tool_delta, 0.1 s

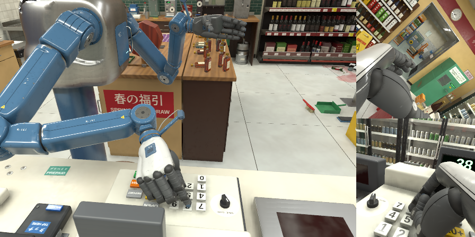R 16 527 472, 49 78 -38, -10 -38 -92, 0, tips 30 62 114, 24 69 177, 9 62 106, -14 57 94, -32 55 85. L 211 195 1133, 38 6 -92, -92 2 -38, 136, tips 21 15 175, 30 -148 177, 6 -149 178, -18 -150 173, -40 -147 146. Camera 682, 0 50 87, 100 1 0

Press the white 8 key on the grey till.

R498499503500500500500t501500500i500499500m500500500r500500500l500500500 L500500500
